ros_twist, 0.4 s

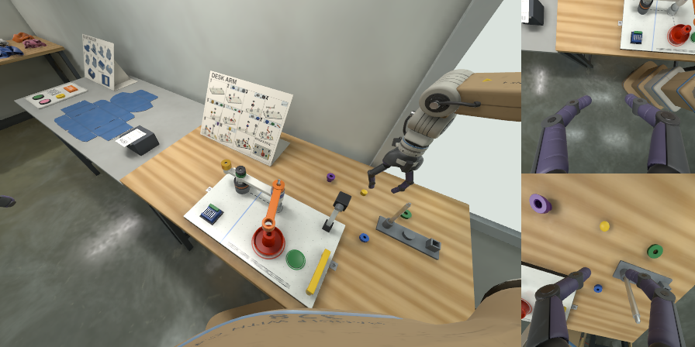R 370 -485 941, -8 4 -100, -46 -89 0, 51, tips 0 -34 146, 0 34 147. L 357 356 1189, 23 -19 -95, -64 -77 0, 50, tips 0 34 146, 0 -33 147. Base. Head -13 49. Camera 94 -18 1434, 64 -15 -75, -22 -98 0

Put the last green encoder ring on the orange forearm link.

right_twist: {linear: {x: -0.106, y: -0.218, z: -0.109}, angular: {x: -0.09, y: -0.12, z: 0.01}}
right_gripper: {position: 0.052}
right_thumb: {thumb_x: 0.000, thumb_y: 0.000, thumb_z: 0.000}
right_index: {index_x: 0.000, index_y: 0.000, index_z: 0.000}
left_twist: {linear: {x: 0.000, y: -0.002, z: 0.001}, angular: {x: 0.00, y: 0.00, z: 0.00}}
left_gripper: {position: 0.050}
left_thumb: {thumb_x: 0.000, thumb_y: 0.000, thumb_z: 0.000}
left_index: {index_x: 0.000, index_y: 0.000, index_z: 0.000}
cmd_vel: {linear: {x: 0.000, y: 0.000}, angular: {z: 0.000}}
head: {pan: 0.00, tilt: 0.00}
